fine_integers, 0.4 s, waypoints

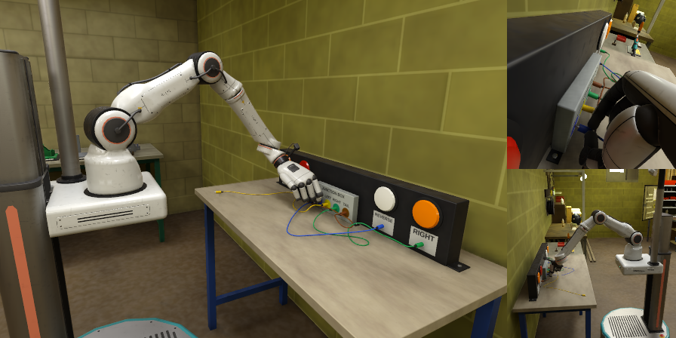R 759 -41 25, 36 -16 -92, -2 -99 16, 0, tips 24 53 155, 26 78 157, 9 64 89, -14 61 80, -31 60 72. Base. Camera 23 -972 452, 44 87 -24, 89 -45 1
75922,-4139,2486,29296,130,5519,0,2370,5271,15455,2597,7758,15722,940,6440,8875,-1420,6128,7960,-3113,5970,7222,0,0,0

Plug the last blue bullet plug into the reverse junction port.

76806,-3916,2735,29290,154,5627,21,2668,7159,14455,3004,5961,14609,940,6438,8886,-1436,6135,7946,-3045,5970,7233,14,5,1
